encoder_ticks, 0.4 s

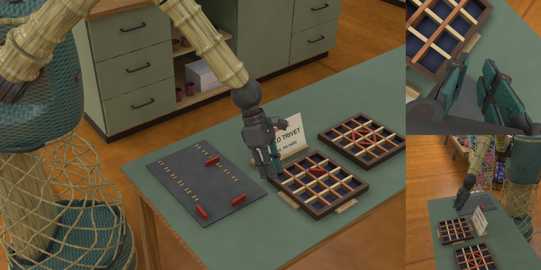R joints 136 -1 -9 100 -30 -19 52, 841 -359 96, 31 -31 -90, -50 -86 12, 23. Torso joints 622. Base. Camera 747 -1397 982, -7 80 -59, 100 7 -3
3600,2031,1948,3181,1706,1827,2636,23,622,0,0,2048

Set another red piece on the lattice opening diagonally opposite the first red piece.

3649,2059,1904,3293,1744,1862,2665,23,622,0,0,2048
